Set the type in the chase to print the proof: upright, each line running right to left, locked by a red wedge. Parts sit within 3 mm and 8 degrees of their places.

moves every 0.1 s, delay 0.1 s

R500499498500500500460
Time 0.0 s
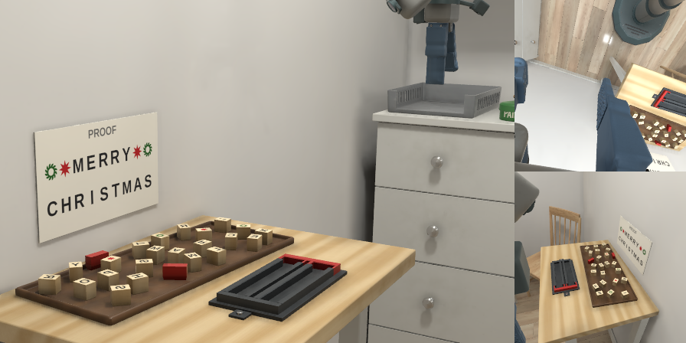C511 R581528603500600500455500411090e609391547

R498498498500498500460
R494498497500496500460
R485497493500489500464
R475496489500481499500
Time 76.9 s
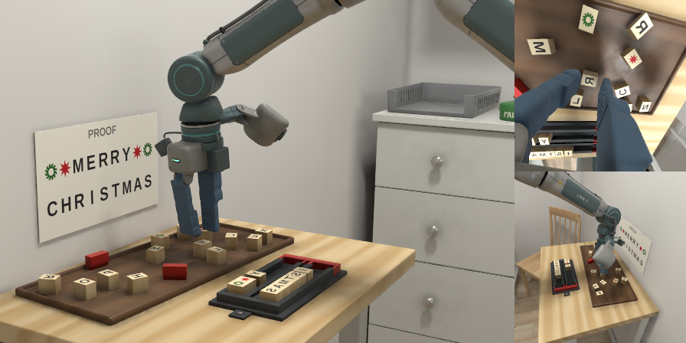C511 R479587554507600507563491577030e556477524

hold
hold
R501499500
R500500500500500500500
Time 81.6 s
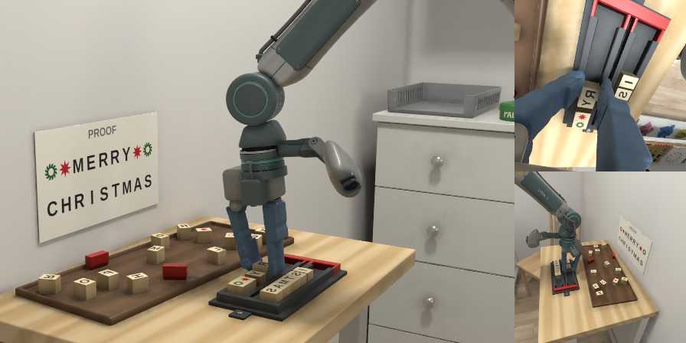C511 R506591516511599493587487453024e567462510

R498500495
R497500494
R497500493
hold
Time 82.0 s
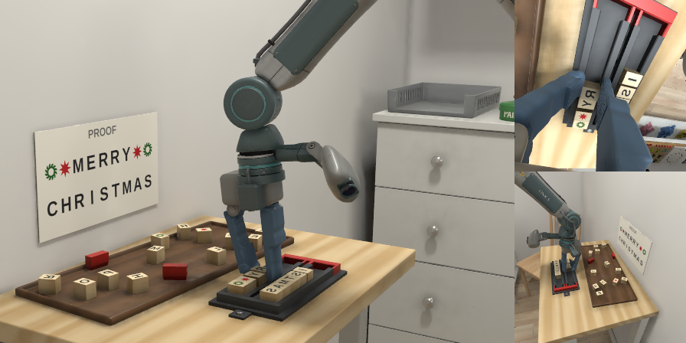C511 R505593515511599493587487453024e566463509

R500500498
hold
hold
R501500500500500500510
R501500500500500500506
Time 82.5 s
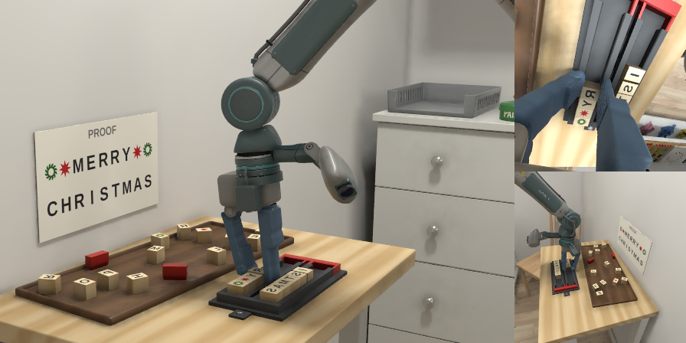C511 R504593513511599493587487453024e566463509

hold
hold
R501498500
R501490500
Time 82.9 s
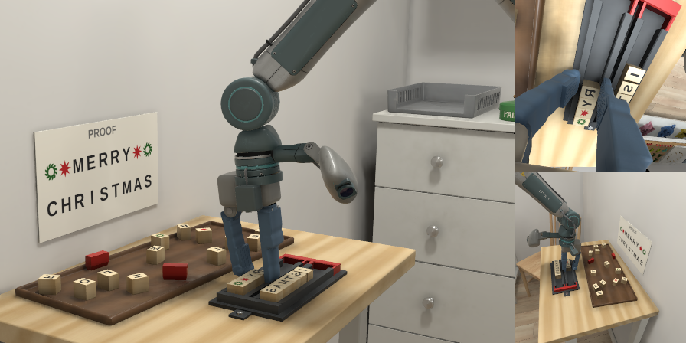C511 R504593513511599493587487453031e566463509

R501481501
R499477504500501501500
R495480510500504502500
R489488520500507502500
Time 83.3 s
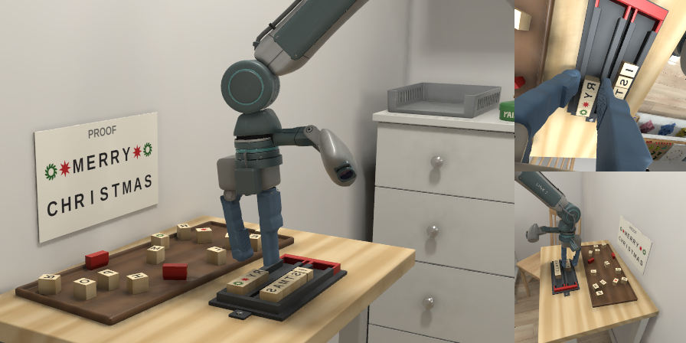C511 R504586514510599493587488452030e569461509

R481496531499511503500
R472500543499516505500
R467500552498519506500
R464498557497521506500
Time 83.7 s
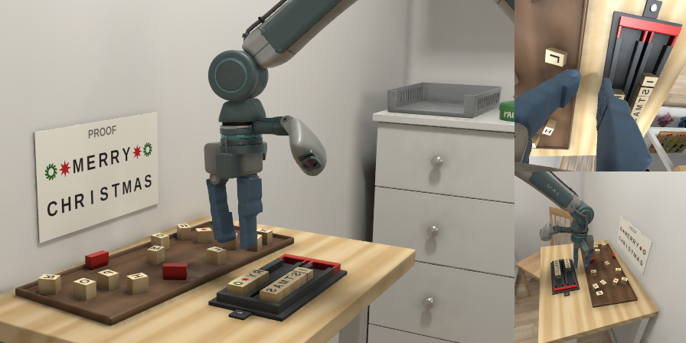C511 R494584529504599491576491436030e567463515

R463499558497521506500
R462500558497521506500
R463500556497520506500
R467501550497518506500
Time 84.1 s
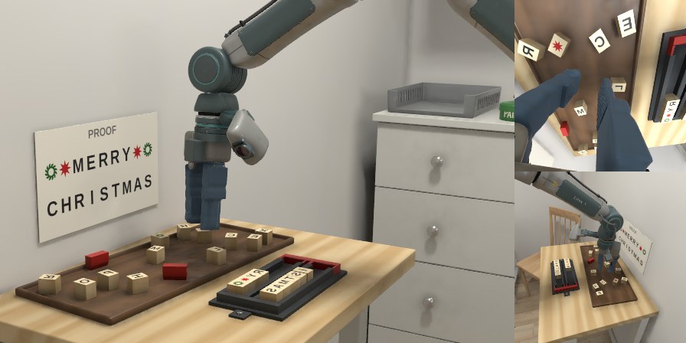C511 R479584550494599486557492418030e560474529

R473502542497515505500
R481502529498511504500
R488503518499507503500
R494501508
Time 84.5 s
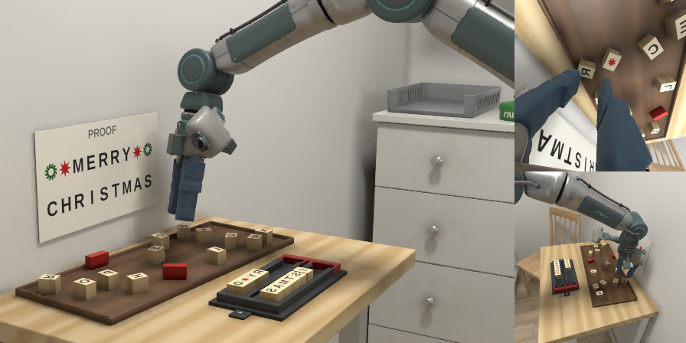C511 R467586568485597483538490408030e556486539

R499500502500501501500
hold
R501498499
R500499500
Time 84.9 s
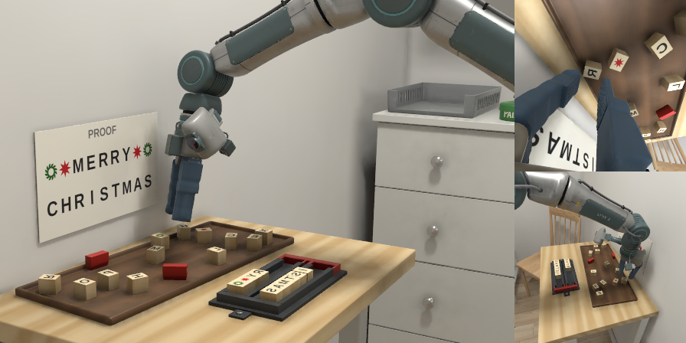C511 R466586570483597483535490407030e555488541

R501504499
R501510499
R501512499500501500500
R501511500
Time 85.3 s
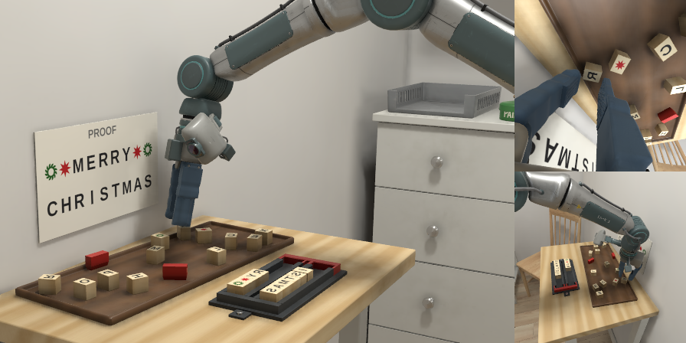C511 R465589570483597483536490407030e554489541

R501507500
R501505499
R501502499
hold
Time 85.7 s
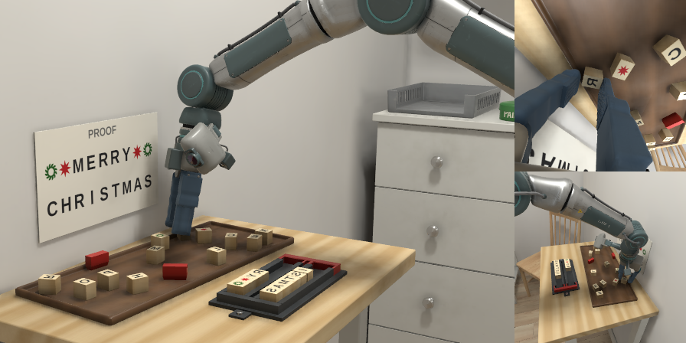C511 R465593570483597483535490407030e554490541

hold
R501498500500500500485
hold
R501499499
hold
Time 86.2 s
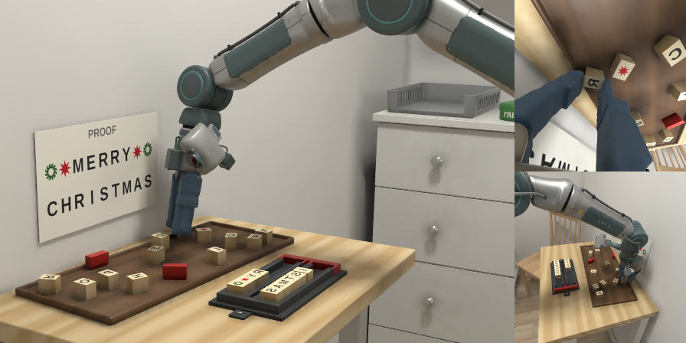C511 R465593570483597483535490407024e554490541

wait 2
R501497500
R501489500
R502480499
R504476496500499500500
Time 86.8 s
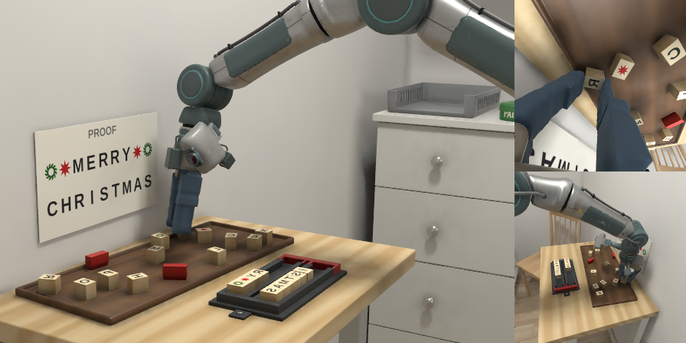C511 R465591570483597483535490407024e554490541

R508479493500497500500
R517487485500494500500
R526493477501491499500
R536496467501487499500
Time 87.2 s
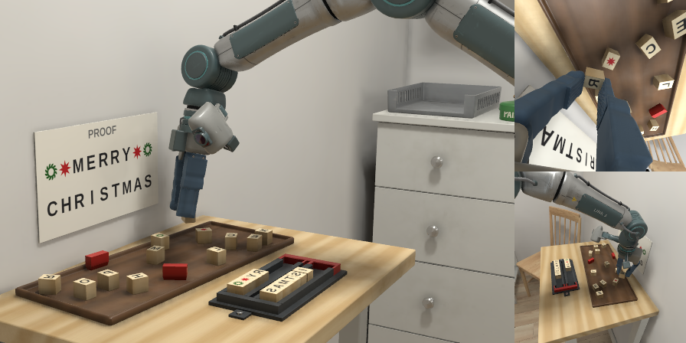C511 R468584568484597483537490408024e558483539

R544498460500484499500
R548499457500483499500
R548499458499483498500
R547498458499483498500
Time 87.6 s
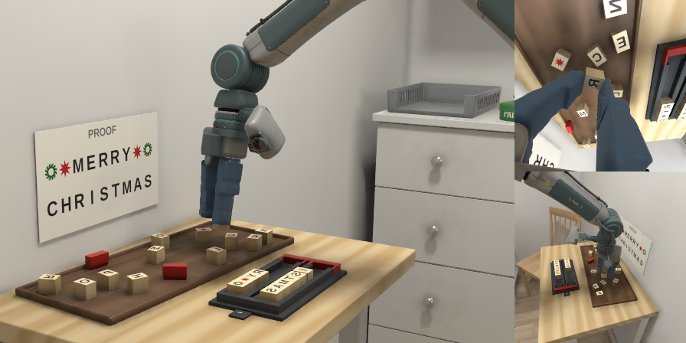C511 R484583554487597481555491417024e567468531

R547498458499483498500
R548499458499483499500
R547500459498484499500
R542501463498485499500
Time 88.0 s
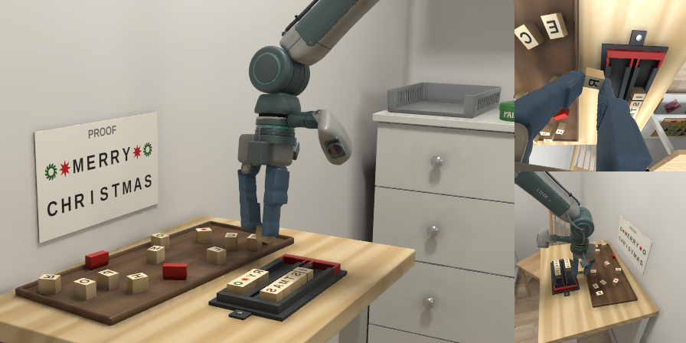C511 R504583537494598479574490433024e577458522

R535502469498487499500
R524504478499491499500
R515504486499495499500
R508502493
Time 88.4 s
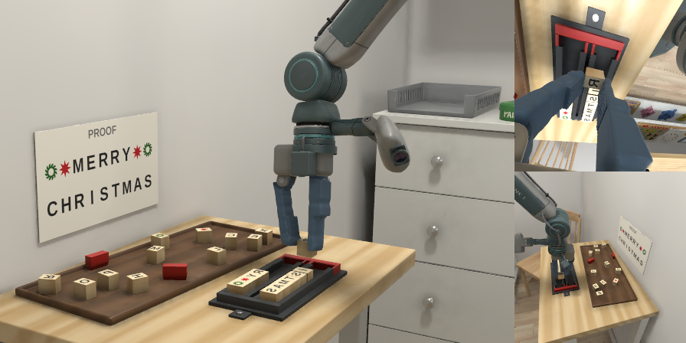C511 R521585522499597477586489450024e584452516

hold
R501498500500500500500
hold
R501500500
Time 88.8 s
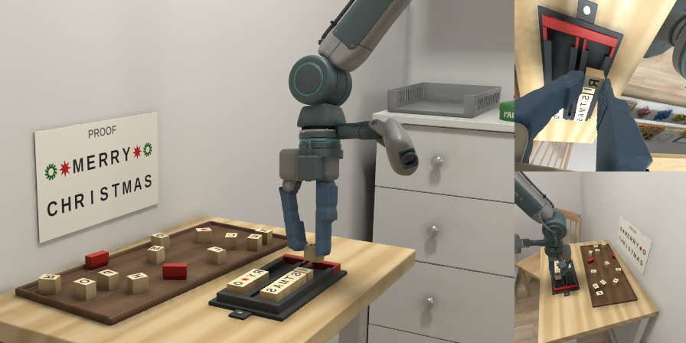C511 R523585520500597476587488452024e584452516

R501505500
R501510500
R500512500
R501510500
